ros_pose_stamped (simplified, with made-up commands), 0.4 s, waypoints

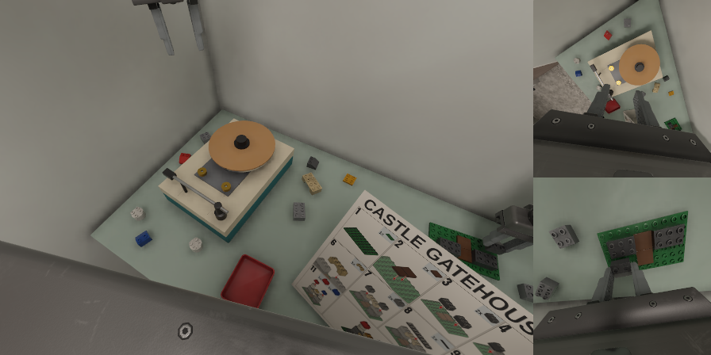R 443 -475 57, 0 0 -100, 17 99 0, 30. L 520 260 404, 0 0 -100, 52 -85 0, 42. Base. Camera 120 16 626, 56 13 -82, 23 -97 0
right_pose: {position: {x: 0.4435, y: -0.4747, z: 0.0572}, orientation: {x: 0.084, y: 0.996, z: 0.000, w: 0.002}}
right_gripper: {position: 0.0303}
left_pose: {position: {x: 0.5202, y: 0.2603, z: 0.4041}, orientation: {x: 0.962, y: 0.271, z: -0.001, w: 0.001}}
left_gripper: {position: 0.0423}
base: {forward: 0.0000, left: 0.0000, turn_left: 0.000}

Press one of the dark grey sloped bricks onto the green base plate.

right_pose: {position: {x: 0.4452, y: -0.4753, z: 0.0505}, orientation: {x: 0.084, y: 0.996, z: 0.001, w: 0.002}}
right_gripper: {position: 0.0013}
base: {forward: 0.0000, left: 0.0000, turn_left: 0.001}
